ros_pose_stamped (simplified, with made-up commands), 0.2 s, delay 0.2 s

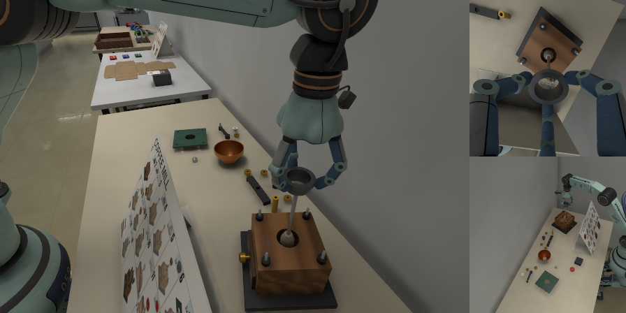R 534 -204 1039, 1 1 -100, -27 -96 -1, 50, tips 0 -32 146, 29 17 146, -29 16 146. Base. Camera 316 -457 1303, 30 76 -57, 93 -37 -1
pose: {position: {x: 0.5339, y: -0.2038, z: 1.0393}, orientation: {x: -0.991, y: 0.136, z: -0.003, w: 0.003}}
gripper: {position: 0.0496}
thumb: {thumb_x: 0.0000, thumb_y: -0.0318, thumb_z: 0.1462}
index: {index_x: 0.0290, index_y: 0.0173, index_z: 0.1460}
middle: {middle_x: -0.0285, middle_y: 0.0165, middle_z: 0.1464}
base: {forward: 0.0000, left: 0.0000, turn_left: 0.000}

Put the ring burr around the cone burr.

pose: {position: {x: 0.5350, y: -0.2048, z: 0.9695}, orientation: {x: -0.991, y: 0.136, z: -0.005, w: 0.001}}
gripper: {position: 0.0352}
thumb: {thumb_x: 0.0000, thumb_y: -0.0223, thumb_z: 0.1439}
index: {index_x: 0.0180, index_y: 0.0112, index_z: 0.1427}
middle: {middle_x: -0.0181, middle_y: 0.0099, middle_z: 0.1428}
base: {forward: 0.0001, left: 0.0000, turn_left: 0.000}
